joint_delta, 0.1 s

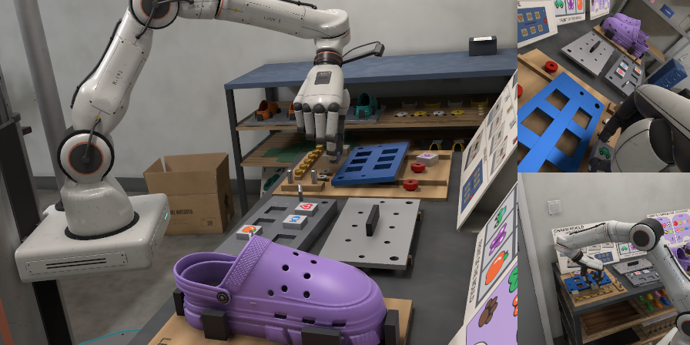R joints -15 28 82 -67 113 93, 615 22 851, 1 0 -100, -36 -93 0, 13, tips 22 42 176, 22 91 178, 9 62 99, -14 57 89, -30 57 80. Torso joints 333. Base. Camera 481 -1199 1224, -3 95 -31, 99 0 -11

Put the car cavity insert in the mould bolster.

R506472488470542444488t502522493i504477492m500499496r500501496l501500498 B500500500
